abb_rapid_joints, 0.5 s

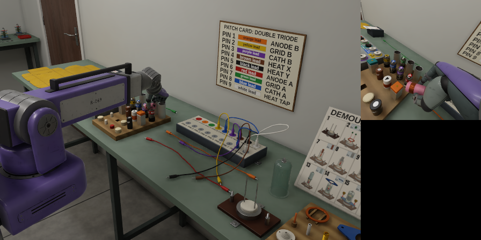R joints -8 85 56 24 -45 -4, 688 179 141, 1 37 -93, 99 14 6, 6, tips 16 28 121, 16 65 123, 7 33 70, -8 28 65, -17 31 57. Torso joints 714. Base. Camera -275 -760 708, 70 57 -43, 63 -78 1
MoveAbsJ [-8.1,84.8,56.1,24.1,-44.9,-4.3], vmax, fine, tool0;
g_MoveTo 5.6;
Set_thumb [15.5,28.3,121.2];
Set_index [15.7,65.2,122.6];
Set_middle [6.9,32.7,69.9];
Set_ring [-7.9,28.4,64.7];
Set_little [-17.0,31.1,56.7];
Set_torso [714.1];
Set_base [0.0,0.0,0.0];

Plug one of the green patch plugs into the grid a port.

MoveAbsJ [-19.1,87.3,50.5,3.9,-38.6,-16.7], vmax, fine, tool0;
g_MoveTo 0.0;
Set_thumb [16.3,37.9,118.4];
Set_index [17.2,55.0,120.5];
Set_middle [6.9,32.8,69.7];
Set_ring [-8.1,28.4,63.3];
Set_little [-16.6,31.1,57.4];
Set_base [-0.1,-0.1,0.0];
